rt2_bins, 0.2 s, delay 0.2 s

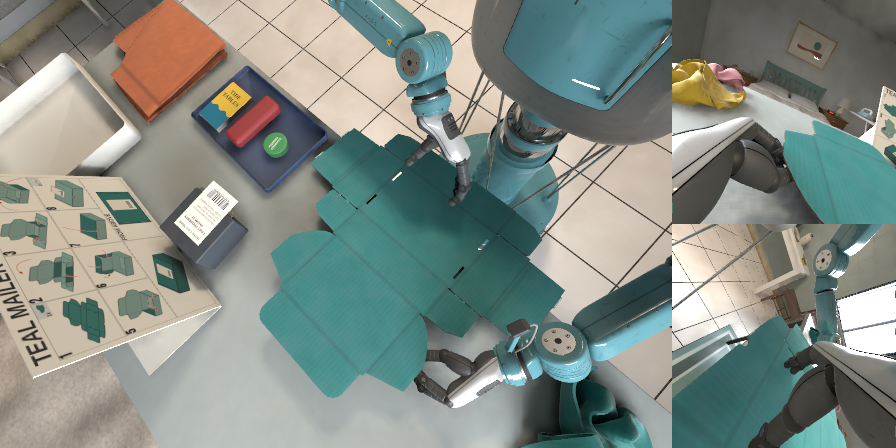R 356 -48 833, 46 3 -89, 0 100 4, 96, tips 15 -13 123, 21 106 124, 4 106 125. L 630 151 823, 34 -85 -40, -93 -37 0, 0, tips 14 -41 123, 22 -51 125, 4 -50 124. Base. Camera 621 91 1463, -10 -32 -94, -71 69 -15

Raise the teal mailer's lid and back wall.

0 149 126 129 129 99 128 0 128 128 128 128 128 128 128 128 128 128 128 128 128 128 128 255 128 128 128 128 128 128 128 128 128 128 128 128
